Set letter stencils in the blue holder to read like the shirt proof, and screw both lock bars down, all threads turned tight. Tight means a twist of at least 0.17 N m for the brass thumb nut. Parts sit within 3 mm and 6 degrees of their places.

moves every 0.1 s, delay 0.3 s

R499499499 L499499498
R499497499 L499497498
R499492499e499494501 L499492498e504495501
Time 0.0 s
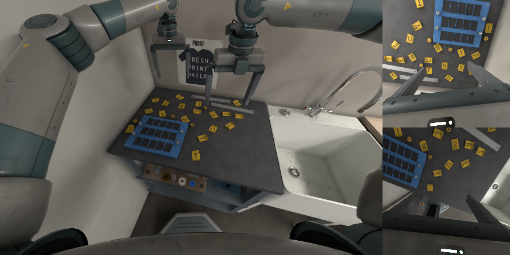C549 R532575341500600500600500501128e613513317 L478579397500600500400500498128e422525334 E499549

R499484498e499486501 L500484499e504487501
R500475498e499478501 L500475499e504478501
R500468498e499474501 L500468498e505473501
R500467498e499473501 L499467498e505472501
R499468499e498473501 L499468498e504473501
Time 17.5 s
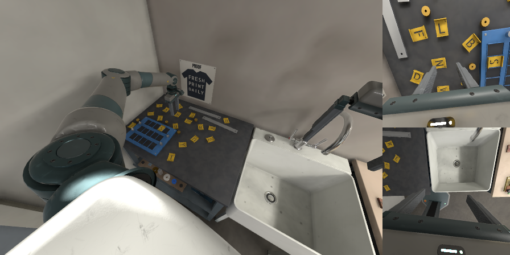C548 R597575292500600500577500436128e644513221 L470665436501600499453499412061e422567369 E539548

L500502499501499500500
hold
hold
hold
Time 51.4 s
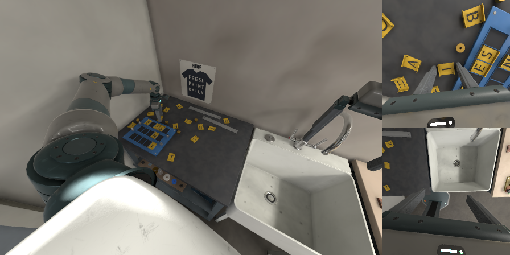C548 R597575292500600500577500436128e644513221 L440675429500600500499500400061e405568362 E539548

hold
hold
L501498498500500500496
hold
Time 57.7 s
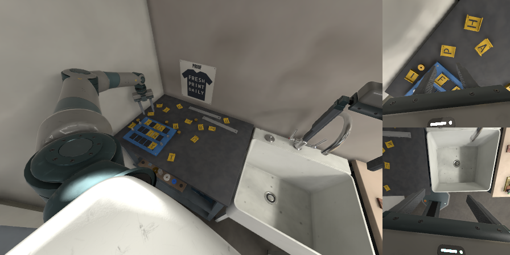C548 R597575293500600500577500436128e644513221 L419663435501600499594499535061e398563359 E539548

L499508501
hold
hold
hold
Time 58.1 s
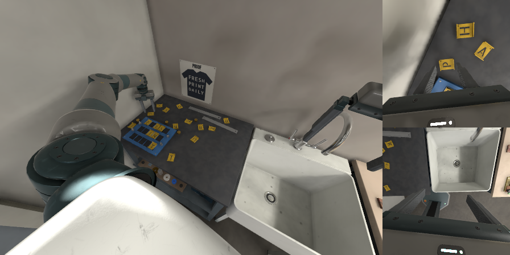C548 R597576292500600500577500436128e644513221 L417670443501600499599499512061e411570364 E539548

hold
L502502498
L504505498500501500500
L504507498
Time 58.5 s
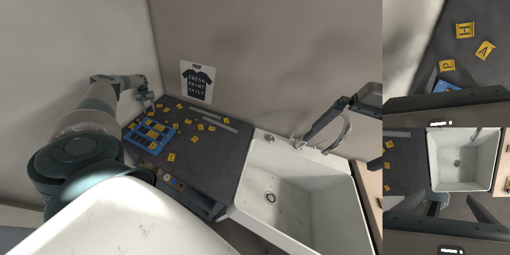C548 R597575292500600500577500436128e644513221 L417671444500600500599500511061e411571364 E539548

L502508498
L500507498
L500506498
L501503498
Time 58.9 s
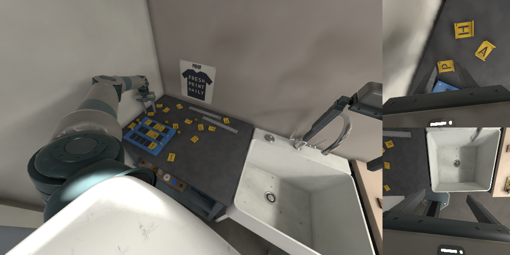C548 R597575292500600500577500436128e644513221 L418673444500600500600500510061e412572365 E539548

L501501498
hold
L500499498500500500484
hold
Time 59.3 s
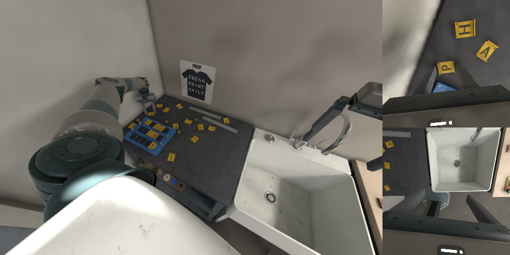C548 R597575292500600500577500436128e644513221 L418675443500600500600500510061e414574365 E539548

hold
hold
L500498498501500500496
hold
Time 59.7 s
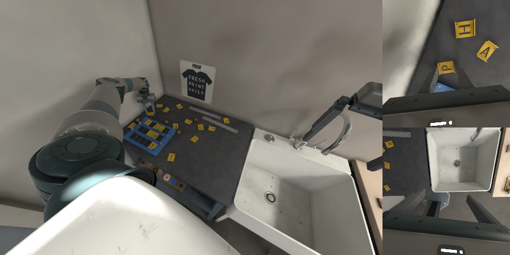C548 R597575292500600500577500436128e644513221 L418675444500600499600500510048e414574365 E539548

hold
hold
hold
L500484498
L500470497500502500500
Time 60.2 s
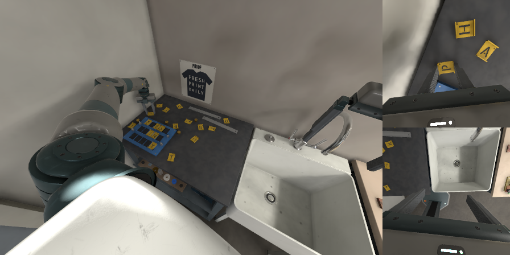C548 R597575292500600500577500436128e644513221 L418675444500600500600500510048e413574365 E539548

L499462493500511500500
L498465488500522500500
L497474481500532500500
L496482475500538499500
L495490469500542500500
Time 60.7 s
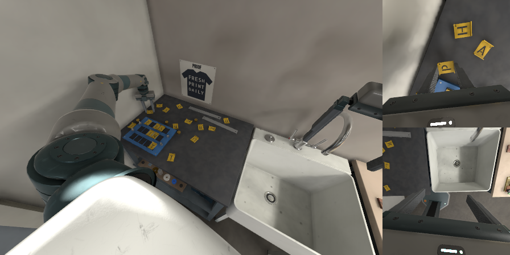C548 R597576292500600500577500436128e644513221 L418669443500600500600500506048e409569363 E539548

L494494465500543500500
L493496462499543500500
L493497460499543500500
L493498459499543499500
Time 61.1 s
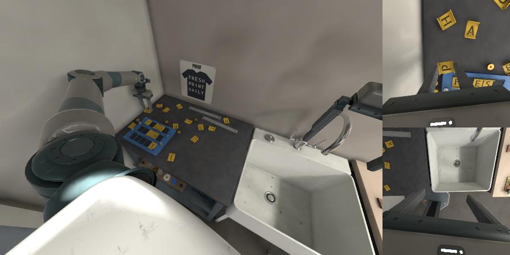C548 R597575292500600500577500436128e644513221 L416662436500600501594500467048e398563358 E539548

L493499459500543499500
L493498459500543499500
L493498460500543500500
L493498463500543500500
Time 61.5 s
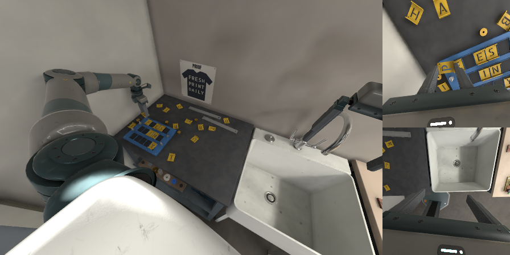C548 R597575292500600500577500436128e644513221 L414661424500600500566500425048e386559350 E539548

L494499466499543500500
L494499469499543500500
L496500472499543500500
L496504477500542500500
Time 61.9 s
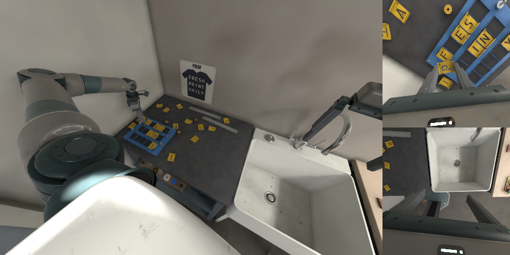C548 R597575293500600500577500436128e644513221 L412661411500600501522501402048e378555342 E539548

L497508482500538500500
L498508489500527500500
L499504494
hold
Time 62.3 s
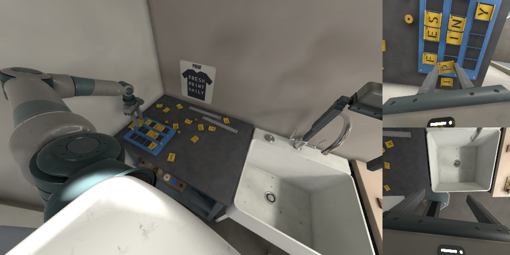C548 R597575293500600500577500436128e644513222 L410662402500600500473500404048e373552337 E539548

hold
hold
L502506497
L504513497
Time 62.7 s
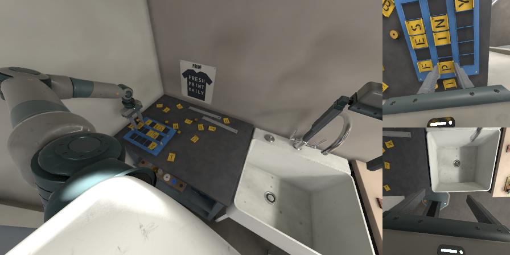C548 R597575293500600500577500436128e644513222 L409664400500600500451500413048e372552337 E539548

L504517497
L502516498
L500513498
L500509498500500500510
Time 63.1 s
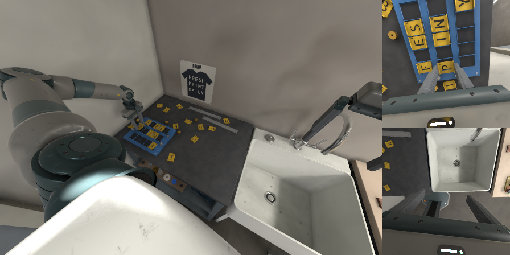C548 R597575293500600500577500436128e644513222 L410667399500600500451500413048e373552338 E539548

hold
L501501498
hold
hold
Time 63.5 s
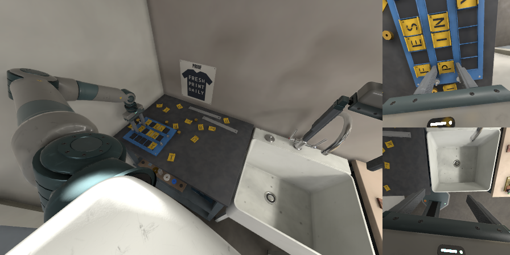C548 R597575293500600500577500436128e644513221 L410672399500600500451500413058e375554339 E539548

L500499499
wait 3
L500484499
L499471499
L492468503501499501500
L482476507501498501503
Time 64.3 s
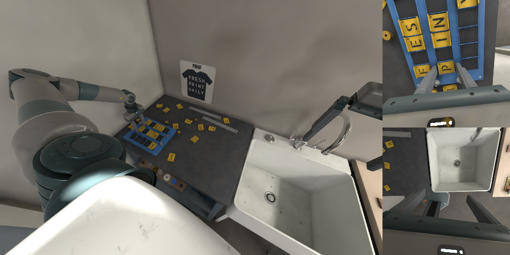C548 R597575293500600500577500436128e644513222 L410672399500600500451500413058e375554340 E539548

L470487514501497502500
L460494519501496503500
L456498521502495503500
L458500520502495503500
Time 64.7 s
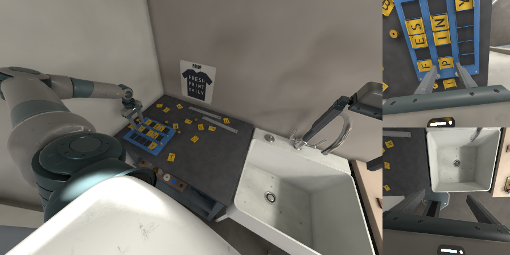C548 R597575293500600500577500436128e644513222 L408664400500600500452500412061e372552337 E539548

L466504516502496503500
L476508511502497503500
L487507505
hold
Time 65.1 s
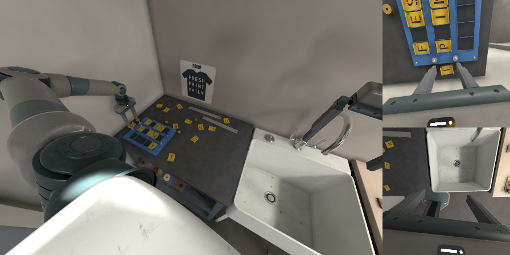C548 R597575293500600500577500436128e644513221 L395663407497600501456500410061e372551336 E539548

hold
L500499499
hold
hold
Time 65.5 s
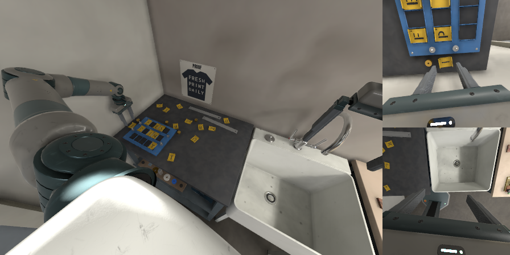C548 R597575293500600500577500436128e645513221 L389665410495600503459500409061e374553338 E539548

hold
L500499499500499500500
hold
L501499499
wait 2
L501504498
L502509498
L502514498
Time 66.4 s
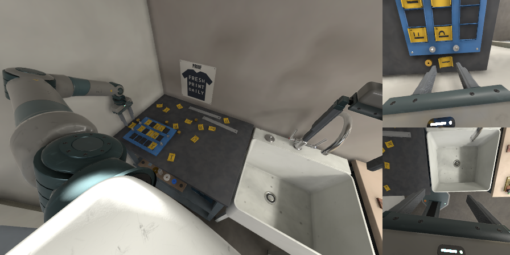C548 R597575293500600500577500436128e644513221 L389666411494600503459500409061e374553338 E539548

L503516498
L502516498
L501515499
L500512499
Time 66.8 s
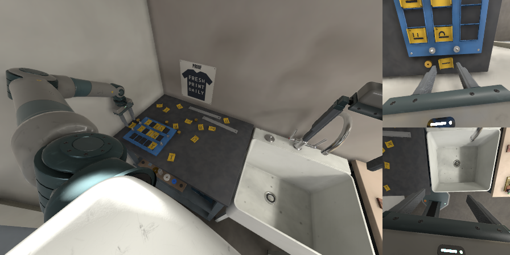C548 R597575293500600500577500436128e644513222 L389668411494600503459500409061e375554339 E539548

L500508499
L501505498
L500501498
hold
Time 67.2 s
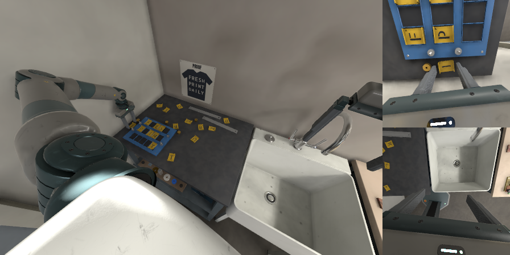C548 R597575293500600500577500436128e644513221 L389674410494600503459500409061e377556341 E539548

L500498499500501500484
hold
hold
hold
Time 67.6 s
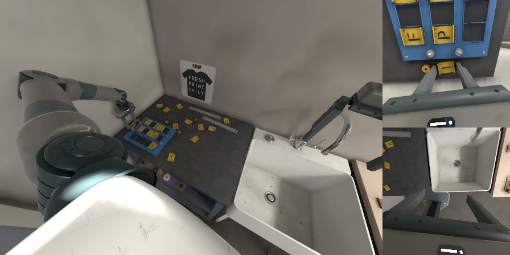C548 R597575293500600500577500436128e644513221 L390675410494600503459500409061e377557342 E539548

L500499498500500500496
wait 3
L500476499
L501457498
L506453492
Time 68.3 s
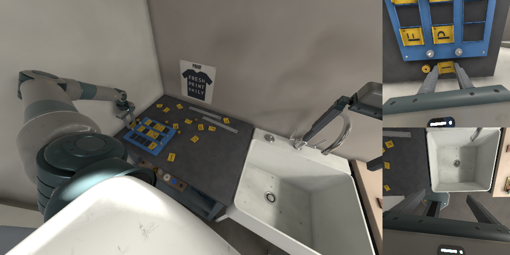C548 R597575293500600500577500436128e644513222 L390675410494600503459500409048e377557342 E539548

L512466483500501500500
L521483472500502500500
L529493463500502500500e488491485
L536497455500503500500e489493486
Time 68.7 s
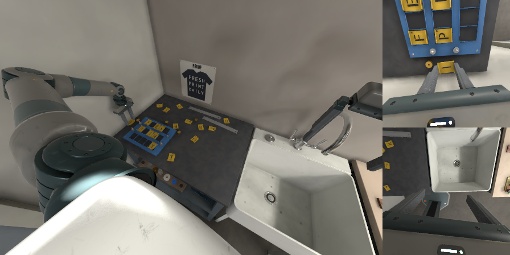C548 R597575293500600500577500436128e645513221 L390664409494600503459500409048e374553338 E539548

L540498450e490494486
L542498447500503500500
L541499447500503499500
L538499451499503499500
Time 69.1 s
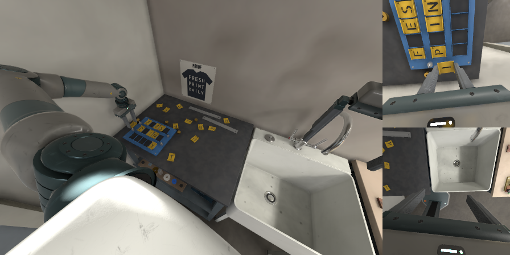C548 R597575293500600500577500436128e644513221 L400661397494600503456500410048e369549333 E539548

L533500458499503499500
L525504468
L517509477499502500500
L510508487
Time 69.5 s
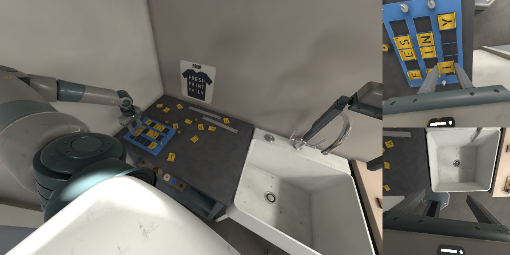C548 R597575293500600500577500436128e644513222 L413661381494600504453501412048e367546329 E539548

L505504493
hold
hold
hold
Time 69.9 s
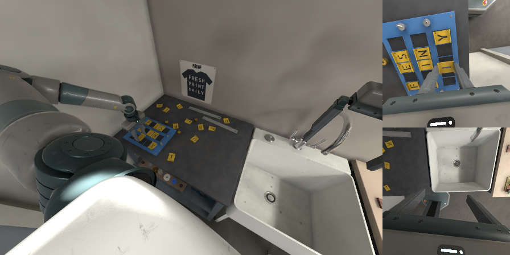C548 R597575293500600500577500436128e644513222 L419664374494600503451500413048e367547330 E539548

L500505498
L501512498
L501517498
L502518498
L501514497501500500500
